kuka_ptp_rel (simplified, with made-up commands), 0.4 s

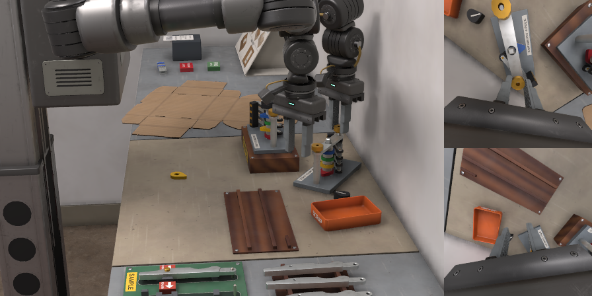R joints 99 16 -111 102 -71 5 135, 502 -125 136, 0 0 -100, -64 77 0, 36. L joints 90 -5 -105 45 -80 10 171, 630 56 117, 0 0 -100, -51 86 0, 26. Torso joints 760. Base. Camera 264 -1599 730, 5 93 -37, 100 -6 -2

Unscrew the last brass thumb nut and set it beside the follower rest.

R: PTP_REL {A1 -0.10, A2 -0.64, A3 0.27, A4 -0.98, A5 -0.23, A6 0.30, A7 1.23}
L: PTP_REL {A1 1.42, A2 0.42, A3 1.03, A4 1.03, A5 -1.46, A6 0.24, A7 0.41}
L: GRIP(15.9)
